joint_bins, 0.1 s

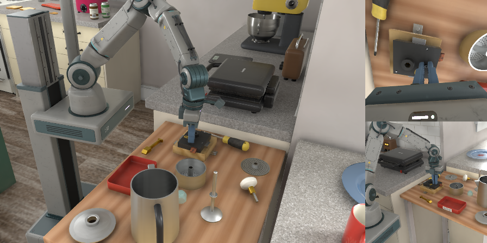R joints -19 39 -49 104 36 54 -53, 537 -149 904, 0 0 -100, 11 -99 0, 8. Torso joints 482. Base. Camera 737 -1060 1493, -22 84 -49, 96 26 3

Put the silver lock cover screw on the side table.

136 124 140 128 119 125 93 0 128 128 128 128
